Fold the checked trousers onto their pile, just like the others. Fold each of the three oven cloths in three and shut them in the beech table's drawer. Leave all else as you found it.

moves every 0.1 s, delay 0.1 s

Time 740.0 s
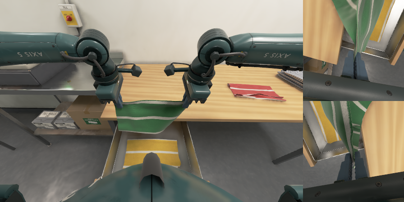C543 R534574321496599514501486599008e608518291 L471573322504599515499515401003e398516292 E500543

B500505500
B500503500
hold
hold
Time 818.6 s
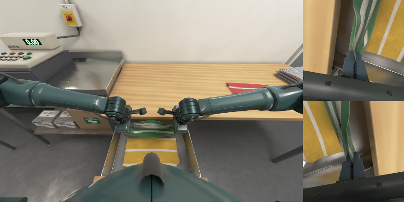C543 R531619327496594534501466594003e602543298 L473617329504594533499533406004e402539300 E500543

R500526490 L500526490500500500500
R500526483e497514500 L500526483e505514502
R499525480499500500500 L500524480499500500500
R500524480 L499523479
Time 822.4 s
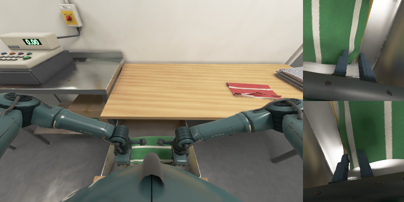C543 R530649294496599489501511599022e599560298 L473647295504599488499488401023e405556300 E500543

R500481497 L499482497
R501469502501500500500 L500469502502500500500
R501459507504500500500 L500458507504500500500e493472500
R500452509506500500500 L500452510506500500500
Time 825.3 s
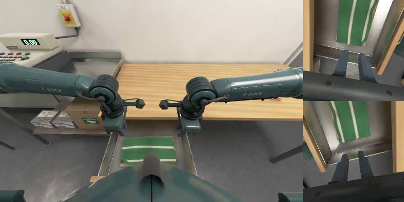C543 R530598307496600505501495600022e605530295 L473597308504600505500505400023e397527296 E500543

B501481500
B501478499
B500476499
B500473499
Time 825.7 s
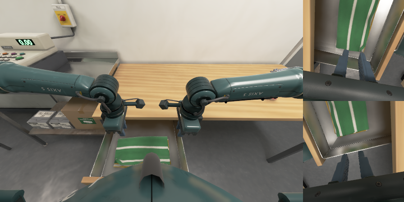C543 R530598307496600505501495600022e604530295 L473597308504600505500505400023e396527296 E500543

B500471499
B501470499
B501468499
B501466499
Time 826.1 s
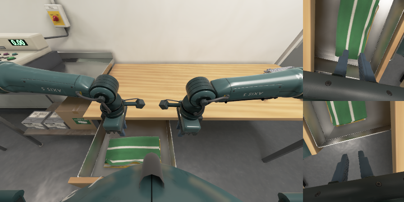C543 R530598307495600505501495600022e604530295 L473597308504600505500505400023e396527296 E500543

B500464498
B500463498
B501462498
B501461499
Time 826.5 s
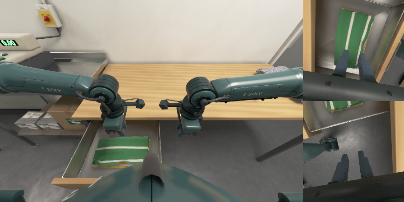C543 R530598307496600505501495600022e604530295 L473597308504600505500505400023e396527296 E500543

B501461499
B501460498
B501460498
B500460498
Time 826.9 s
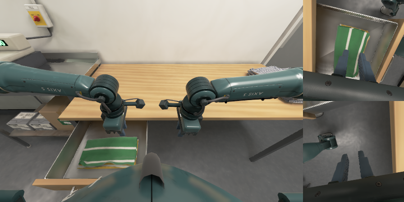C543 R530598307496600505501495600022e604530295 L473597308504600505500505400023e396527296 E500543

B500460499
B501460499
B501461498
B501461498
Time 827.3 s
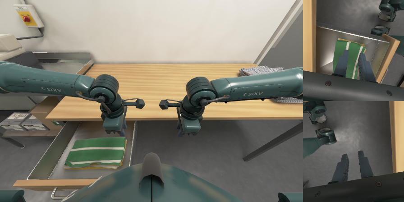C543 R530598307495600505501495600022e604530295 L473597308504600505500505400023e396527296 E500543

B501462499
B501463499
B500465498
B500466498
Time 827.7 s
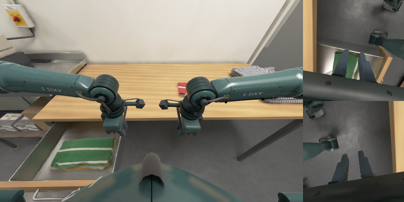C543 R530598306496600505501495600022e604530295 L473597308504600505500505400023e396527296 E500543

B501469499
B501470499
B501472499
L500500500 B500473499
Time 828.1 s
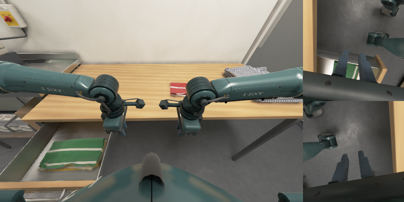C543 R530598306496600505501495600022e604530295 L473597308504600505500505400023e396527295 E500543

B500476499
B500479499
B501481499
B501484499
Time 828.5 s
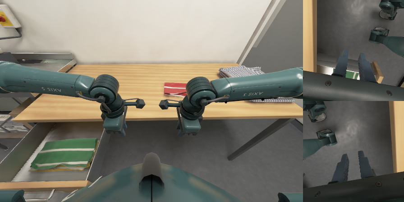C543 R530598307495600505501495600022e605530295 L473597308504600505500505400023e397527296 E500543

B500487500
B500489500
B500492500
B500495500
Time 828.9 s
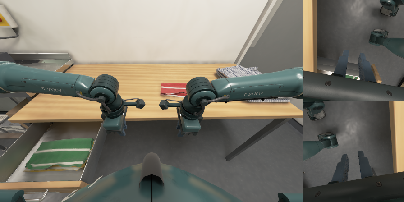C543 R530598307496600505501495600022e605530295 L473597308504600505500505400023e397527296 E500543

hold
B504497499
B512491497
B522483494
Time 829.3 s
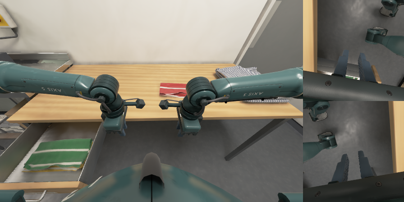C543 R530598307496600505501495600022e606530295 L473596309504600505500505400023e398527296 E500543

B531477492
B538472491
B543468490
B546465489
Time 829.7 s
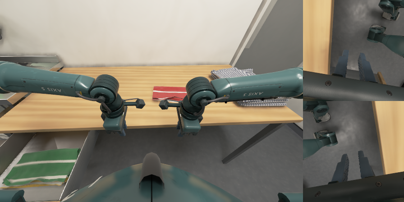C543 R530598307496600505501495600022e604530293 L473597308504600505500505400023e396527293 E500543

B547465488
B546466488
B543468489
B538471491
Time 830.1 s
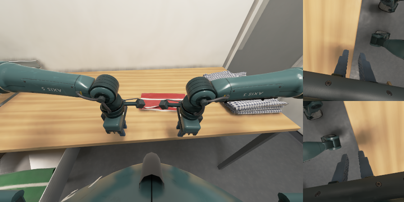C543 R530598306496600505501495600022e604530293 L473597308504600505500505400023e396527293 E500543

B532476492
B524482494
B515489496
hold
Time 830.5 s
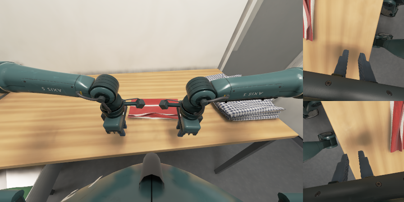C544 R530599306495600505501495600022e605530294 L473597308504600504500504400023e397527294 E500543

hold
R500500501500500500529 L500500501500500500522 B500500500
R501500507 L501500508
R503501515 L502501516
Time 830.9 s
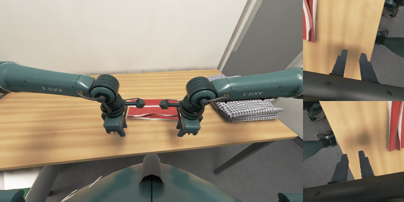C543 R530598307495600505501495600028e606531295 L473597309504600505499505400032e398527296 E500543

R503501523500501500500 L501502523500501500500
R503502528 L501503528
R504504530500501499500 L502505530501501499500
R504505530 L503506530501502499500
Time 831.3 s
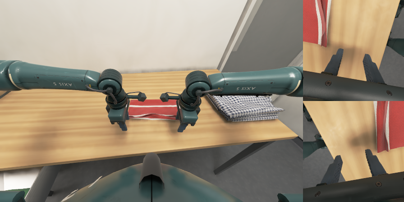C543 R532599317496600505502495600051e606531296 L473598319504600504499504400045e400528298 E500543

R503506528 L502507529
R503507528501501500500 L502508529
R503510530 L502511530
R503513529500500500500 L501514529500500500500e513505508
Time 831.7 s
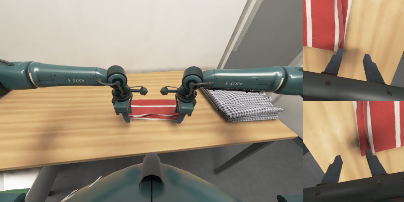C543 R533602330496600505503495600051e603533298 L474601332504600505497505400045e404531300 E500543

R502518523e492507506 L501518522
R501521514e493507505 L501520513500500500500
R500519507500500500500 L500520506
R500516503 L500516503500500500500
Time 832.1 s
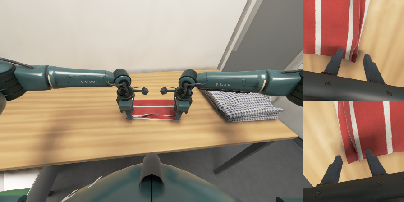C543 R534610338496600505503496600051e600537300 L474609340504600504497504400045e408534303 E500543

R500509501 L500509500
hold
hold
hold
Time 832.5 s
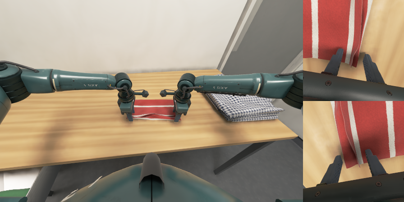C543 R534613339496600504503496600051e599539301 L474612340504600504497504400045e409536304 E500543

hold
hold
hold
R501500500
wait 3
R500503499 L500503501
R500508499499501500500 L500509502499500500500
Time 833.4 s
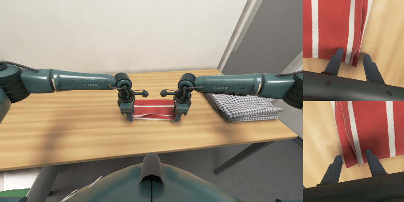C543 R534613339496600504503496600051e599539301 L474612340504600504497504400045e409536304 E500543

R500511499 L500511501
R500508500 L501508500
R500504500 L501504500
R500503500 L500504500
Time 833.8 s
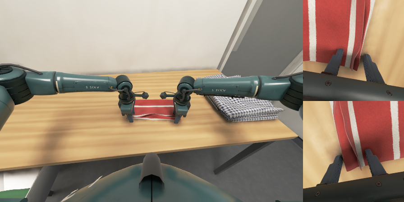C543 R534617338496600504504497600051e598541301 L474615341504600503497503400044e410538304 E500543

R500503500
R500503500
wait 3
R500504500
hold
hold
R500503500499499501500
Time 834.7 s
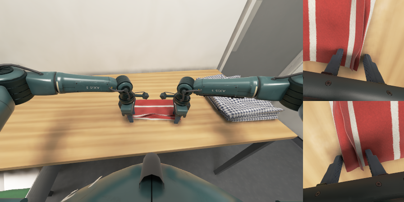C543 R534617339497600504504496600051e598541301 L474615341504600504497504400044e410538305 E500543

R500503500498499501500
R500503501498500501496 L500504500498501499497
R500504502499500500500 L500503501
R500504502500500500492 L500504501499500500496
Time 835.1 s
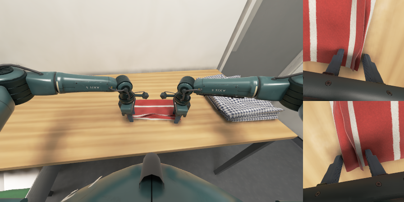C543 R534617339496600503503497600047e599541301 L474615342505600503496504400041e410539305 E500543

R500503502 L500504502
R500503501499500500495 L500504501500500500496
R500504502 L500504502
R500504502500500500495 L500503501499500500497
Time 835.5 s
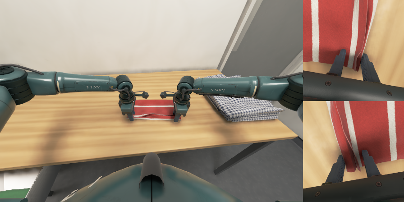C543 R534617340496600504503496600037e598541301 L474615342504600504496505400033e410539305 E500543

R500503502 L500504502
R500503502499500500496 L500504501500500500496
L500504502
R500504502500500500496 L500504501500500500496
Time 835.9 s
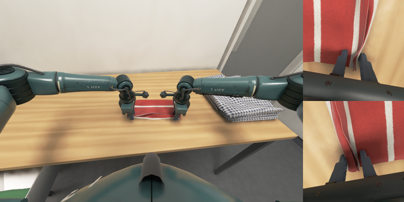C543 R534617341496600504503496600029e598541302 L475615343504600505496505400027e410539305 E500543

R500504503 L500504502
R500503503501500500495 L500504501500500500496
R500503503 L500504502
R501504502500500501495 L500504502500500500496
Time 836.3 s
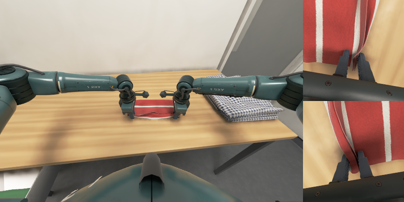C543 R534617342496600506503494600020e597541302 L475615344504600506496506400020e411539305 E500543

R501503503501500501500 L500504502501500500500
R501503503501500500492 L500504503501500500492
R501504505500500499492 L499504504500500499492
R500504504499500500495 L499504503499500500495
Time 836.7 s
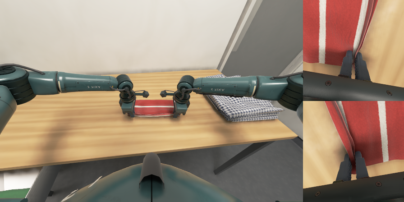C543 R534617343496600507503493600010e598541302 L475615345504600507496508400008e411539305 E500543

R501503502500500500495
hold
hold
R501504501
hold
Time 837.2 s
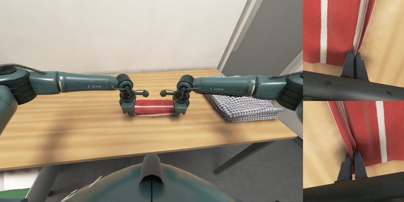C543 R534617344495600508503493600007e597541302 L475615346505600507496507400003e411539305 E500543

hold
R501499502 L499499502
R501492504 L500493504
R501484506 L500485506
R501478506499500500500 L500479506
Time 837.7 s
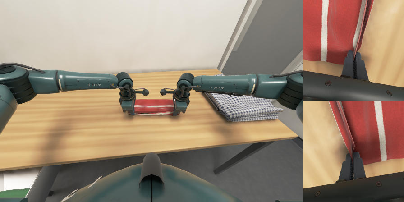C543 R534614344496600507503493600004e597541302 L475613346504600507496507400003e411538305 E500543

R501476507 L500476507
R500477507500500499500 L500477507
R500482505500500499500 L500481506
R500488503 L500487504
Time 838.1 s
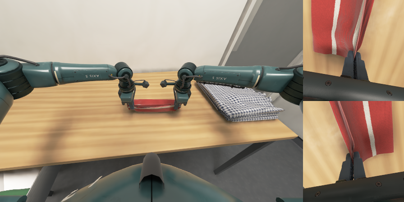C543 R534605347496600507503493600004e597537302 L475603349504600507496507400003e412534305 E500543

R500494502 L501494502
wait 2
R500500500
hold
R500497501 L500497501
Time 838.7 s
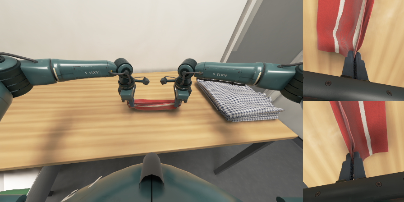C543 R534603348496600506503494600004e596535302 L475601350504600507496507400003e412533305 E500543

R499490504 L500490504
R499481506501500500500 L500481506501500500500
R499474506502500500500 L501474506
R500470505502500500500 L501469505502500500500
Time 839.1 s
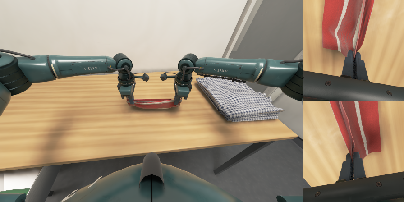C543 R534597350496600507503493600004e596533302 L475596352504600507496508400003e412531305 E500543

R500469503502500500500 L501469503502500500500
R500470499502500500500 L500470500502499500500
R500469495502500500500 L500469495502499500500
R500470490502500500500 L499470489502499500500
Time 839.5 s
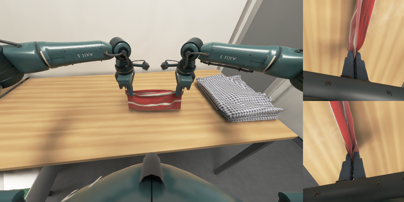C543 R534584351496599511503490599004e596528301 L475582352504599510497511401003e412525304 E500543

R499473484503499500500e507483492 L499473483502499500500e491482490
R499478481 L498479479502499500500
R498486479501499499500 L498486477
R497492478501499499500 L497492476501499500500
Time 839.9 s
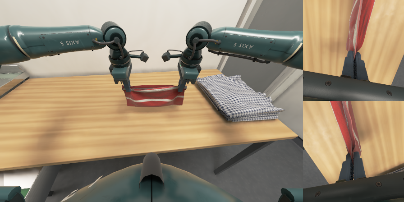C543 R533573344496599514502486599004e599521298 L475571345504599514498514401003e408518300 E500543

R496495475 L495495474
R495496472500499500500 L494496471
R493497470 L493496468500499500500
R493498472500499500500 L492498470
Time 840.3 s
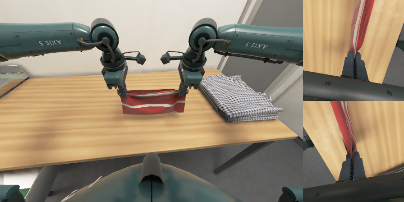C543 R531571333497599515501485599004e602519296 L473569333504599515499515401003e403516296 E500543

R494499477 L494499476
R496500485 L496500484
R498501494 L498500493
hold
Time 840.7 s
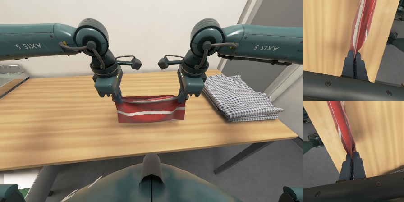C543 R529570324497599515500485599004e603518295 L471569324504599515500515401003e398516292 E500543

R500500500
hold
hold
hold
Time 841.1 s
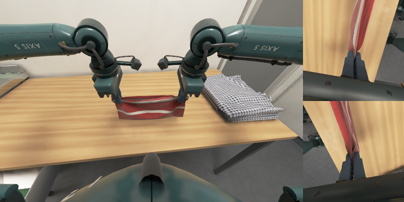C543 R529570324497599515500485599004e602518295 L471569324504599515500515401003e397516292 E500543

hold
hold
hold
hold
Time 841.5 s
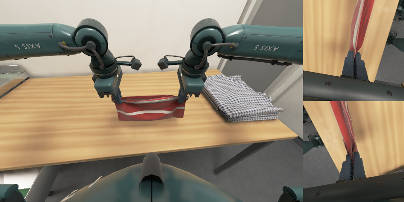C543 R529570324497599515500485599004e602518295 L471569324504599515500515401003e397516292 E500543

hold
hold
hold
hold
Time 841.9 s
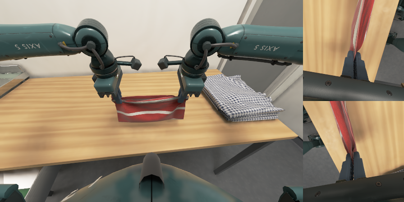C543 R529570324497599515500485599004e602518295 L471569324504599515500515401003e397516292 E500543

hold
hold
hold
hold
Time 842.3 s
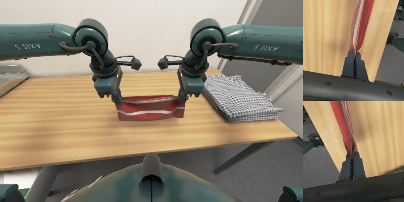C543 R529570324497599515500485599004e602518295 L471569324504599515500515401003e397516292 E500543

hold
hold
B497502501
B489508503
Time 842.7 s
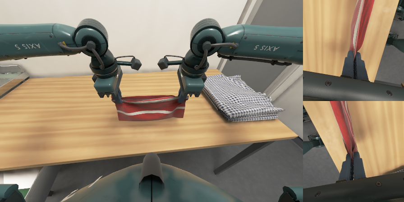C543 R529570324497599515500485599004e602518295 L471569324504599515500515401003e397516292 E500543

B478515505
R499499498501500500500 L499499498501499500500 B468521508
B461526510
B455531512
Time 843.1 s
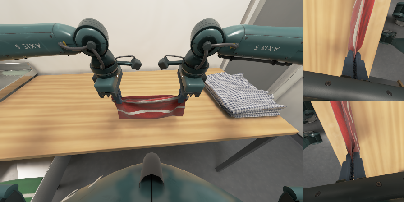C543 R529570324496599515500485599004e604518296 L471569324504599515501515401003e399516294 E500543

L499500500 B451534513
B450534513
B450533512
B455530511
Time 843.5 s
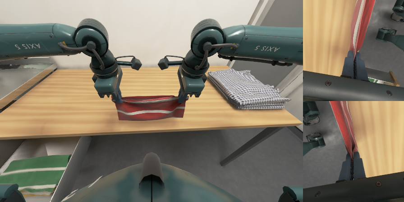C543 R529570324496599515500485599004e605518297 L471569324504599515501515401003e400516295 E500543

B460527510
B468522509
B477515506
B487508503
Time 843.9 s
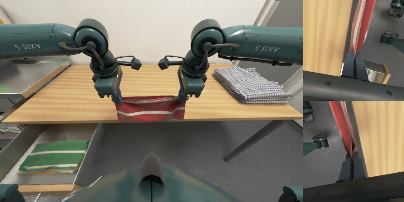C543 R529570324496599515500485599004e604518296 L471569324504599515501515401003e399516294 E500543

B496503501
B501502500
B501504500
B500508500
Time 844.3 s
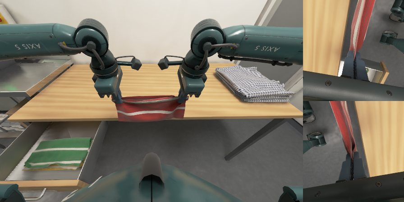C543 R529570324496599515500485599004e603518294 L471569324504599515501515401003e398516292 E500543

B500511500
B500514501
B500516501
B499519501
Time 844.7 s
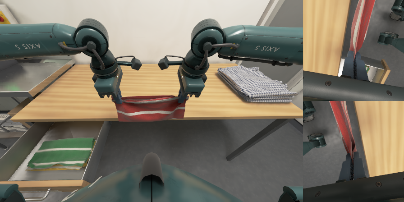C543 R529570324496599515500485599004e604518294 L471569324504599515501515401003e398516292 E500543

B499522500
B500524500
B500526501
B500527501
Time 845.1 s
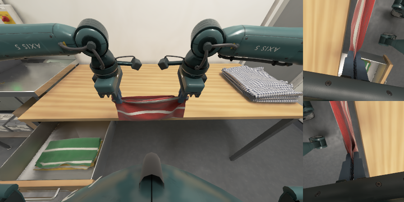C543 R529570324496599515500485599004e604518294 L471569324504599515501515401003e399516292 E500543

B500529501
B500531501
B500534501
B500535501
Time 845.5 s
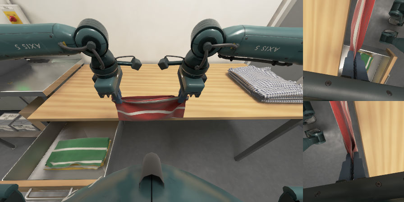C543 R529570324496599515500485599004e604518294 L471569324504599515501515401003e399516292 E500543

B500536501
R500500500 B500537501
B500538501
B500540501
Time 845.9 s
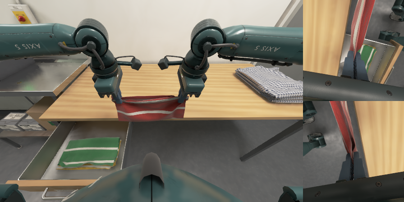C543 R529570324496599515500485599004e605518294 L471569324504599515501515401003e400516292 E500543

B500540501
B500541501
B500541501
B500540501
